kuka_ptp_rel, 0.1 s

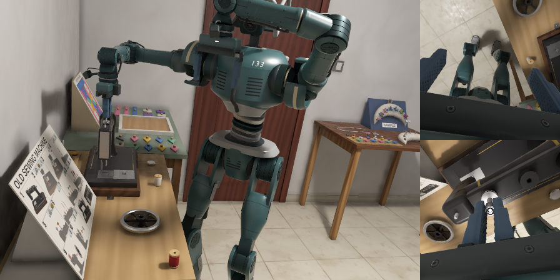R joints 60 87 -58 117 -91 92 -85, 354 -407 270, 0 0 -100, -91 -42 0, 11. L joints 127 20 -97 89 -56 96 -111, 414 44 486, 0 0 -100, 0 -100 0, 110. Torso joints 449. Base. Camera 1323 478 641, -86 -40 -32, -46 88 13

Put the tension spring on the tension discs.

R: PTP_REL {A1 -0.27, A2 0.00, A3 -0.18, A4 -0.01, A5 -0.22, A6 -0.40, A7 -0.01}
R: GRIP(0.0)
